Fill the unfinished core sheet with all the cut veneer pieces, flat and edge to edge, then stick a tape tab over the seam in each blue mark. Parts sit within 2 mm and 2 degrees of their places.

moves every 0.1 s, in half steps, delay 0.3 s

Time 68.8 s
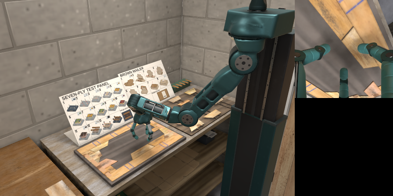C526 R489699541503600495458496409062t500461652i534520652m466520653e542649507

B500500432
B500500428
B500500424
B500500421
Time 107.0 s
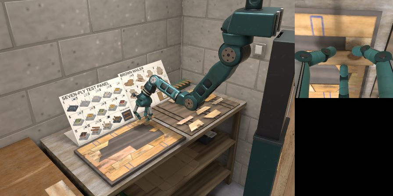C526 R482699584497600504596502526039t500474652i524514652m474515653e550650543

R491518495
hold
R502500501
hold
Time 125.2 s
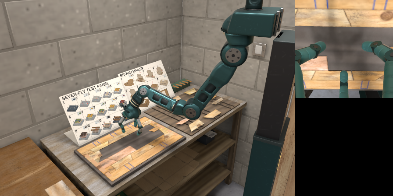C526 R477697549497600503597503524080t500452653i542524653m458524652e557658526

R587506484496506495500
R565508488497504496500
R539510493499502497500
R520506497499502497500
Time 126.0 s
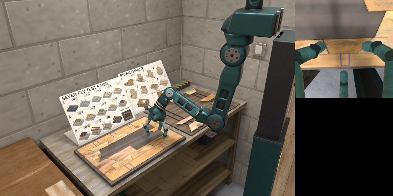C526 R506698544499600500598501519080t500452653i542524653m458524652e578664518

B500500506
B500500514
B500500523
R499500497 B500500531
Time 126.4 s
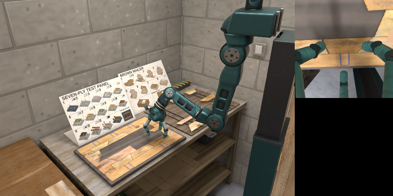C526 R506699544500600500598500519080t500452653i542524653m458524652e578664518

B500500537
B500500544
B500500550
R498500499 B500500556
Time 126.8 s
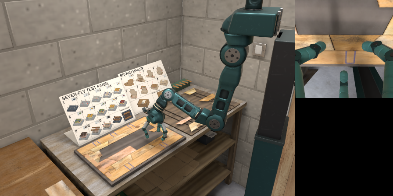C526 R503699536500600500597500526080t500452653i542524653m458524652e577664515

B500500562
R498500499500498500500 B500500567
R501500498 B500500571
B500500575
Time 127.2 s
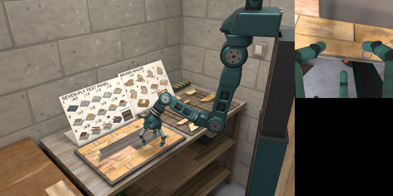C526 R499699520500600500591500541080t500452653i542524653m458524652e575664511

B500500578
B500500580
B500500583
B500500585
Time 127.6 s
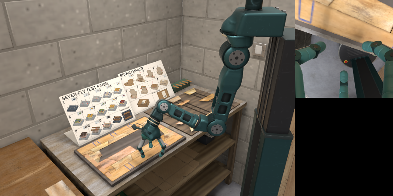C526 R497699499500600500581500558080t500452653i542524653m458524652e573664506

B500500585
B500500584
B500500582
R500500500 B500500581
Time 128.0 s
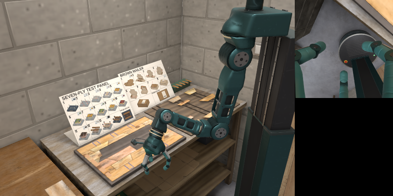C526 R502699470500600500562500578080t500452653i542524653m458524652e574664496

B500500579
B500500576
B500500572
B500500567
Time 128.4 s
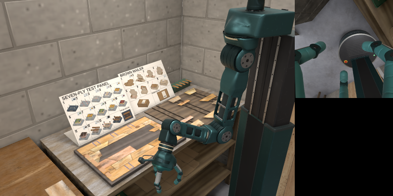C526 R512699448500600500544500590080t500452653i542524653m458524652e575664490

B500500562
R499500502 B500500557
B500500551
B500500544
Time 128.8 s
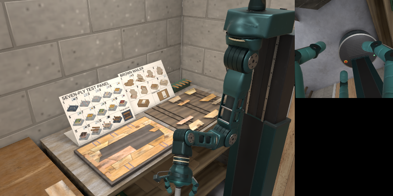C526 R526699429500600500523500597080t500452653i542524653m458524652e579664484

B500500537
B500500531
B500500523
B500500516
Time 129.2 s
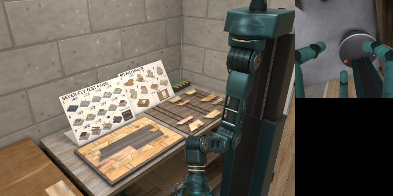C526 R539699417500600500506500600080t500452653i542524653m458524652e582664480

R497500501500502500500 B500500508
B505500502
B516500499
B526500499
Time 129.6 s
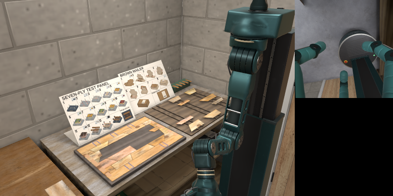C526 R544699413500600500500500600080t500452653i542524653m458524652e583664479

B526500499
B515500499
hold
hold
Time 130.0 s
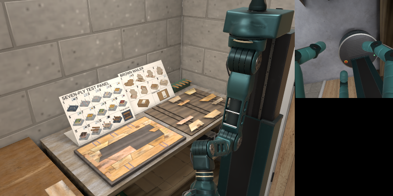C526 R539698408500600500501500600080t500452653i542524653m458524652e577664472

hold
hold
hold
hold
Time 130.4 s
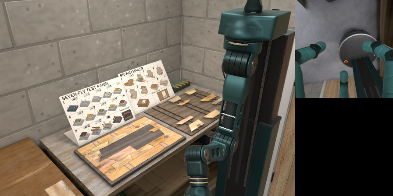C526 R538698406500600500501500600080t500452653i542524653m458524652e577664472

hold
hold
hold
R489494503495494504500
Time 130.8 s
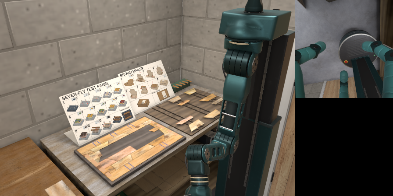C526 R537699406500600500501500600080t500452653i542524653m458524652e577664472

R478490509490488511500
R463484533486478518500
R451478560486470522500
R443474581490468529500
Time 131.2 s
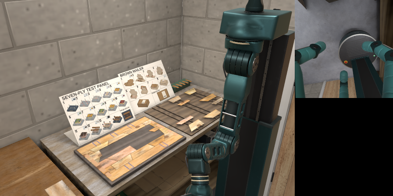C526 R537698406499600499499501600080t500452653i542524653m458524652e577664472

R436476589497470532500
R433482591503474533500
R435486592508480533500
R437488596512484533500
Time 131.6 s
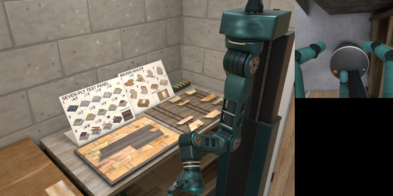C526 R526694417484598487479509597080t500452653i542524653m458524652e581664478

R440488600518486531500
R443488603520490531500
R444490604524492528500
R450492607526494524500
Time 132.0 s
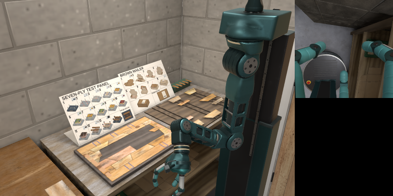C526 R510690440460591487461496592080t500452653i542524653m458524652e583665480

R453492609528496524500
R459492611529496522500
R464492614531498518500
R468492614535498516500
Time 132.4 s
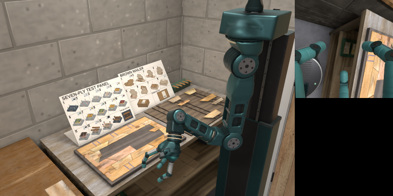C526 R498687463443582497458474587080t500452653i542524653m458524652e582665480

R472494616536500514500
R478494617535500511500
R486494619536500509500
R495496619537500503500
